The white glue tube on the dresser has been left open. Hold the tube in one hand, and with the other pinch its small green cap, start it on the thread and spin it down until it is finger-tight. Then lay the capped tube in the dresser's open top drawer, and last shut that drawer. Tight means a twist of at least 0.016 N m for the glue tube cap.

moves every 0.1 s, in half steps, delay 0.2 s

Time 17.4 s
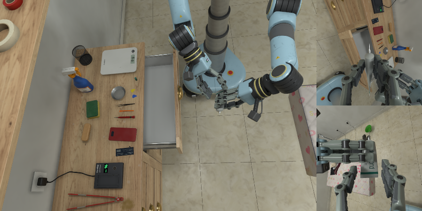C566 R517681337548566442419558499053e491705420 L522685321427569497434431530017e581661399

R419534559515506507500
R416556554517508507500 L500502500494504499500
R416566552517508507500 L503508500489510498500
R415566550519508509500 L504514499482516498500
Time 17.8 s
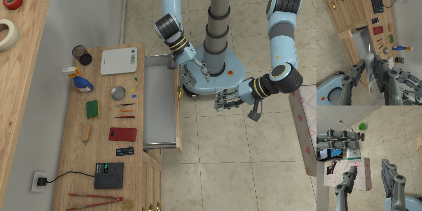C566 R503687347543572446417555507053e475710424 L522685321428569497434432531017e581661399

R416566552520508511500 L506518498476520497500
R416566552521508512500 L508522497472524498500
R416566552524508513500 L508522497470526496500
R416566552525508514500 L508522497470526496500
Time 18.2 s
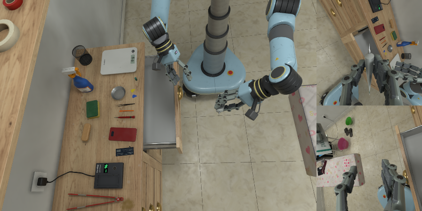C566 R486700357535581454414547518053e456713435 L523689321428569496438439550017e581664400

R418566550525508514500 L508522497470524496500
R418566550523510515500 L508524497470524496500
R416566552523510515500 L508522497469526497500
R416566552525508514500 L505522497469526497500
